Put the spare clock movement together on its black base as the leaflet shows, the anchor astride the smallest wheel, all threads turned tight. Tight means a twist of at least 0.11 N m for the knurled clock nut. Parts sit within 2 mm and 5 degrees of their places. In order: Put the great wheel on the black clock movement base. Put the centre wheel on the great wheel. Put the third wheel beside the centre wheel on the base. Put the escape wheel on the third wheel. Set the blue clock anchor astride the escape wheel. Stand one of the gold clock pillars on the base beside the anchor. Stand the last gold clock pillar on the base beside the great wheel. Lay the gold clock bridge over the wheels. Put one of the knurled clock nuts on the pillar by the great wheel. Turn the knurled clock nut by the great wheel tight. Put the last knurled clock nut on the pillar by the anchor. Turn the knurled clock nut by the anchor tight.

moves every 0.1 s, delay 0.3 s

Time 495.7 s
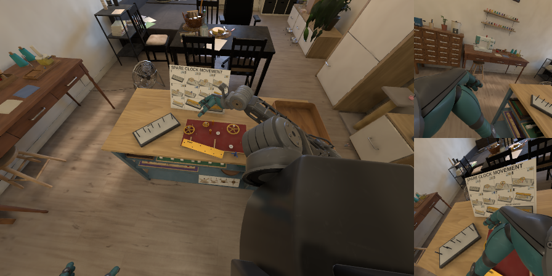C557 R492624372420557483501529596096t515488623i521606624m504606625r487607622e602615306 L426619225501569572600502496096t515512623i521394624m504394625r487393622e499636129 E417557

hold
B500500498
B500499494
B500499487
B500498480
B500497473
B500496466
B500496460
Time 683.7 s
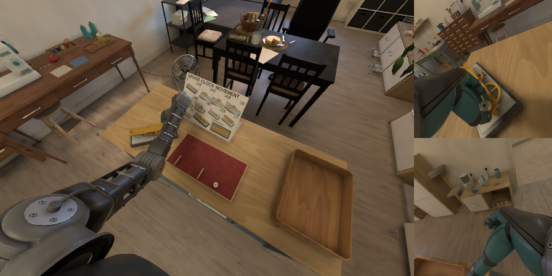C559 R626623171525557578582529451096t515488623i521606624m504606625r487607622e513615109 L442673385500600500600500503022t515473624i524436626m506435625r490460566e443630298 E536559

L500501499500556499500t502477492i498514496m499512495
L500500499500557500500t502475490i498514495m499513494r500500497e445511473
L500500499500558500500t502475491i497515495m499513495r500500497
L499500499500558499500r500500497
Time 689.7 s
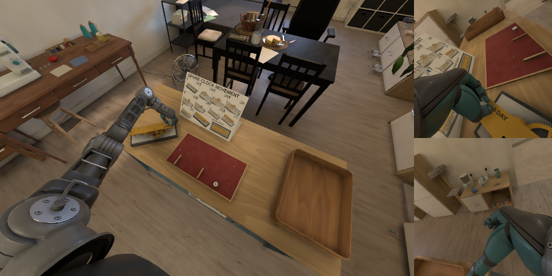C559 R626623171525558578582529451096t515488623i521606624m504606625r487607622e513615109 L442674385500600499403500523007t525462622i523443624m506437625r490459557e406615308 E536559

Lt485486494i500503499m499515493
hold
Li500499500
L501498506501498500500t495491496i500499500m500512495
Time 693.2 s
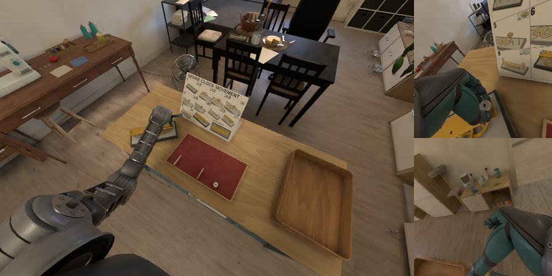C559 R626623171525557578582529451096t515488623i521606624m504606625r487607622e513615109 L442673386500600500531500405021t515472625i524437626m506435625r490460566e415641279 E536559

L499501499500553499500t502474491i498514495m500509495r500500497
L499500499500554499500t501473490i498516494m499512495r500500497
L500500500500554499500m499511496r500500497e479474523
L500500500500553499500t496476491i497517494m500509496r500500497
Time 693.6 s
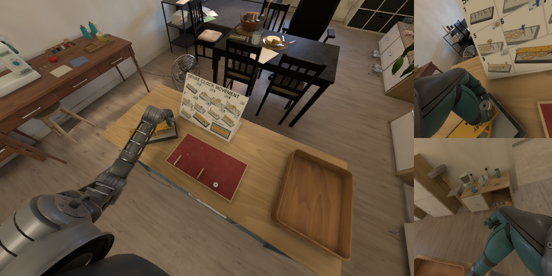C559 R626623171525557578582529451096t515488623i521606624m504606625r487607622e513615109 L442674386500600499487499401019t516471624i524438626m506437625r490460566e403637279 E536559

L500499500500543499500t492477491r500500497
L499499500500530499500t490478491m501510495r500500497
L498499501500522500500
L497498503500519500500t489480492i498510496m500512495r500499497
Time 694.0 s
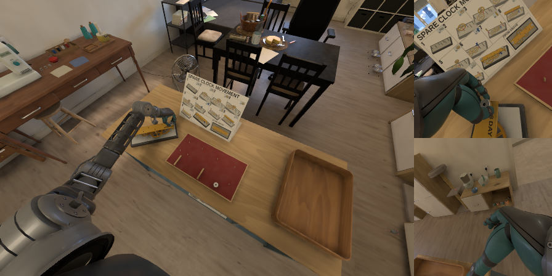C559 R626624171525557578582529451096t515488623i521606624m504606625r487607622e513615109 L442674386500600500423500436013t523467623i525439626m505439624r490460561e394627288 E536559

L497498504500519501500
L497498504500520501500t487481492
L497498505501530501500i498507497m501513494r499499499
L497498506501542500500t496481492i498507497m500511495
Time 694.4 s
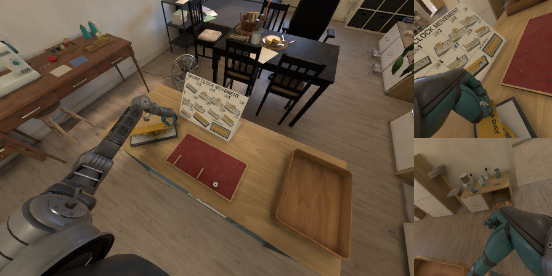C559 R626623171525558578582529451096t515488623i521606624m504606625r487607622e513615109 L442674385501600499405500468009t523465623i524443624m505437624r490459558e396623295 E536559

L497497508501536500500t496481492i498508497m500513495r500498499
L498496507501518500500
hold
Lt492488495i498511496m499512495
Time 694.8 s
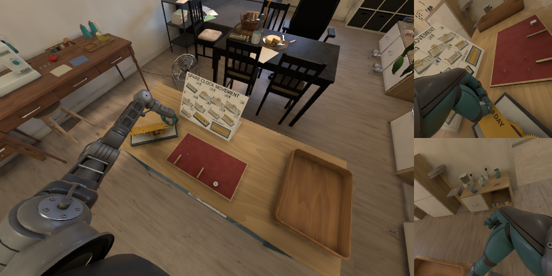C559 R626623171525558578582529451096t515488623i521606624m504606625r487607622e513615110 L442674384500600499400500509002t524459621i523446623m506437624r490458556e403617305 E536559

L498497506t493488495
L498496507500494501500t493493497i498507497m499509496r500501501
L497496507500486501500t493507502i500497500m500501499r500502505
L497496507501471501500t491519504i500487501m501493500r500502507
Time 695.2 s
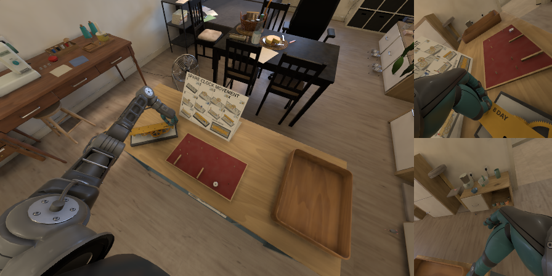C559 R626623171525558578582529451096t515488623i521606624m504606625r487607622e513615109 L442674385501600500403501525000t526454620i524445624m506439624r490456555e407615309 E536559

L496497507501454502500t490522504i500486501m501491500r500500507
L496498505500445501500t488525505i499489501m500492501r500501505
L496498504501443501500t484525504r500501504e484529456
L495499503501444501500t485525503m500499500e498531459
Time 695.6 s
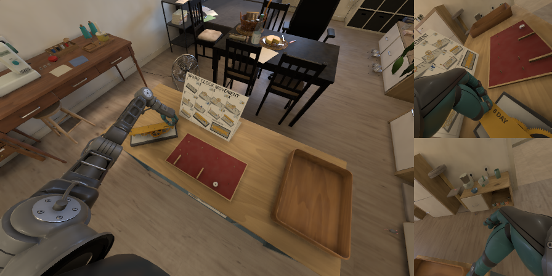C559 R626623171525558578582529451096t515488623i521606624m504606625r487607622e513615109 L442674385501600499400501506003t527457620i524441624m506437624r490459560e403618305 E536559

L499500500501444500500t493508500e507529465
L501500500501444500500t501496500
L501499501501443500500t503492500
L500498502501441500500t503493500
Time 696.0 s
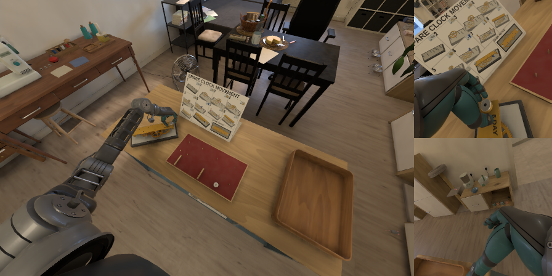C559 R626624171525557578582529451096t515488623i521606624m504606625r487607622e513615109 L441673386499600499431499428040t512485625i523430625m506429625r490460566e396630285 E536559

L501499501501440500500
L502499500501451501500
L501498500501472501500
hold
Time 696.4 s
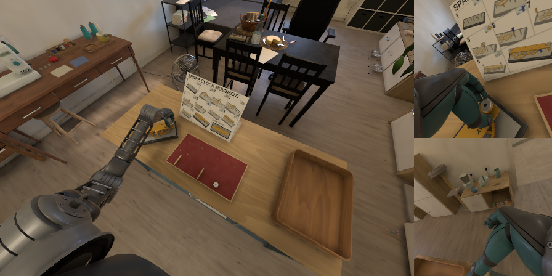C559 R626623171525557578582529451096t515488623i521606624m504606625r487607622e513615109 L441673386500600499493499400034t514478625i523430625m507429625r490460566e405638279 E536559

hold
hold
L501500500500502500500t500495500i501505500m500504500
L500500500500504500500
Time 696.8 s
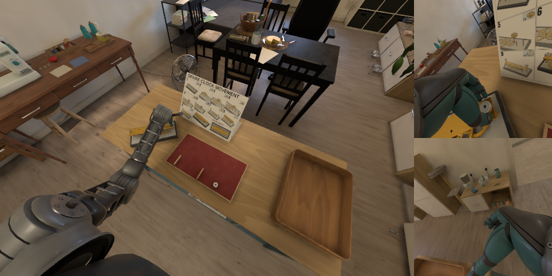C559 R626623171525557578582529451096t515488623i521606624m504606625r487607622e513615109 L441673386500600500537500407032t515477624i523430625m507429625r490460566e417641280 E536559

L499501500500505500500t500495500i500505500m500504501
L500501500500507500500t500500499i500505500m500504501
L500500500500511500500t500501500i500505500m500505500
L499499501500518500500i500506500m500506500
